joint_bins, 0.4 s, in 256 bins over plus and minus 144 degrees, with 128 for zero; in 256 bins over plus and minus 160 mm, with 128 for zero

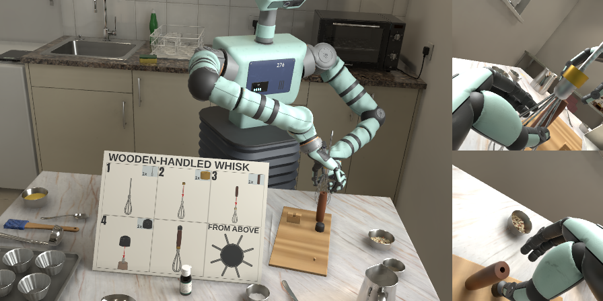R joints 94 50 -93 101 -134 52 -136, 544 -64 933, 0 0 -100, 86 50 0, 40, tips 13 13 104, 17 66 106, 3 66 105. L joints 39 42 -75 107 102 52 4, 461 13 882, 34 -94 -5, -94 -34 -5, 22, tips 13 -19 104, 17 -53 105, 3 -56 105. Torso joints 251. Base. Camera 1473 -873 1582, -81 42 -42, 44 90 5

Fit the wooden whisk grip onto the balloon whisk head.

127 127 128 128 127 128 129 128 128 128 128 128 128 128 128 128 128 128 128 128 128 128 128 128 23 128 128 128 128 128 128 128 128 128 128 128 128 128
